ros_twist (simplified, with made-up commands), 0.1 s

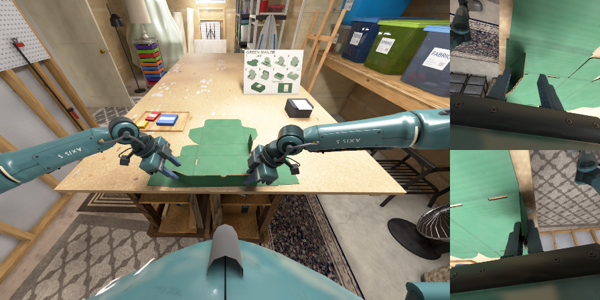R 422 -75 45, 9 42 -90, -99 -2 -11, 9. L 453 175 55, 10 -42 -90, 99 2 11, 45. Base. Head 0 43. Camera 112 0 470, 73 0 -68, 0 -100 0

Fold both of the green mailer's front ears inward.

right_twist: {linear: {x: 0.000, y: 0.000, z: 0.000}, angular: {x: 0.00, y: 0.00, z: 0.00}}
right_gripper: {position: 0.000}
left_twist: {linear: {x: 0.088, y: -0.063, z: 0.012}, angular: {x: 0.00, y: 0.00, z: 0.00}}
left_gripper: {position: 0.045}
cmd_vel: {linear: {x: 0.000, y: 0.000}, angular: {z: 0.00}}
head: {pan: 0.00, tilt: 0.00}
